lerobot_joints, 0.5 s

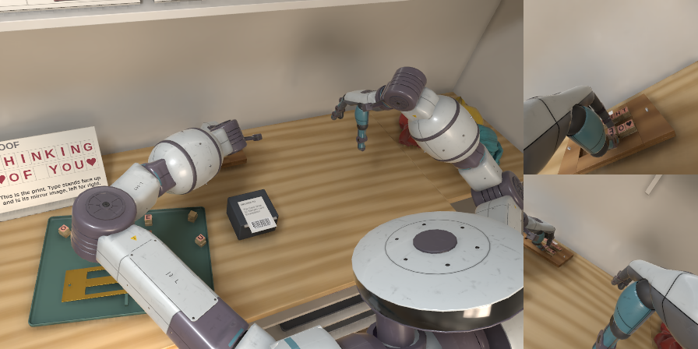R joints 107 55 -40 117 -116 101 -135, 720 -282 245, 0 0 -100, 100 0 0, 119, tips 21 -14 152, 30 130 154, 6 130 155. L joints 134 32 -105 93 50 -63 81, 926 69 53, 16 0 -99, -98 -9 -16, 3, tips 22 -42 152, 24 -75 155, 9 -56 78. Torso joints 277. Base. Camera -14 418 1018, 60 -35 -72, -39 -91 12
{"right_j1.pos": 106.8, "right_j2.pos": 55.1, "right_j3.pos": -40.1, "right_j4.pos": 116.7, "right_j5.pos": -116.3, "right_j6.pos": 101.4, "right_j7.pos": -134.7, "right_grip.pos": 100, "right_thumb_x.pos": 21.3, "right_thumb_y.pos": -13.6, "right_thumb_z.pos": 151.9, "right_index_x.pos": 30.0, "right_index_y.pos": 129.6, "right_index_z.pos": 153.6, "right_middle_x.pos": 5.7, "right_middle_y.pos": 130.3, "right_middle_z.pos": 154.5, "left_j1.pos": 134.1, "left_j2.pos": 32.0, "left_j3.pos": -104.8, "left_j4.pos": 92.7, "left_j5.pos": 49.8, "left_j6.pos": -63.4, "left_j7.pos": 80.5, "left_grip.pos": 3, "left_thumb_x.pos": 22.1, "left_thumb_y.pos": -41.6, "left_thumb_z.pos": 152.5, "left_index_x.pos": 24.2, "left_index_y.pos": -75.2, "left_index_z.pos": 154.7, "left_middle_x.pos": 8.9, "left_middle_y.pos": -55.7, "left_middle_z.pos": 78.2, "t1.pos": 277.0, "forward.pos": 0.0, "left.pos": 0.0, "turn_left.pos": 0.0}

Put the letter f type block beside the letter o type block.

{"right_j1.pos": 106.8, "right_j2.pos": 55.2, "right_j3.pos": -40.1, "right_j4.pos": 116.7, "right_j5.pos": -116.3, "right_j6.pos": 101.4, "right_j7.pos": -134.7, "right_grip.pos": 100, "right_thumb_x.pos": 21.2, "right_thumb_y.pos": -13.5, "right_thumb_z.pos": 151.9, "right_index_x.pos": 30.0, "right_index_y.pos": 129.5, "right_index_z.pos": 153.6, "right_middle_x.pos": 5.7, "right_middle_y.pos": 130.2, "right_middle_z.pos": 154.5, "left_j1.pos": 133.8, "left_j2.pos": 29.8, "left_j3.pos": -103.7, "left_j4.pos": 87.2, "left_j5.pos": 58.9, "left_j6.pos": -64.2, "left_j7.pos": 73.4, "left_grip.pos": 0, "left_thumb_x.pos": 24.3, "left_thumb_y.pos": -55.1, "left_thumb_z.pos": 148.4, "left_index_x.pos": 26.7, "left_index_y.pos": -60.2, "left_index_z.pos": 149.7, "left_middle_x.pos": 8.9, "left_middle_y.pos": -55.7, "left_middle_z.pos": 78.1, "t1.pos": 276.9, "forward.pos": -0.2, "left.pos": 0.1, "turn_left.pos": 0.0}
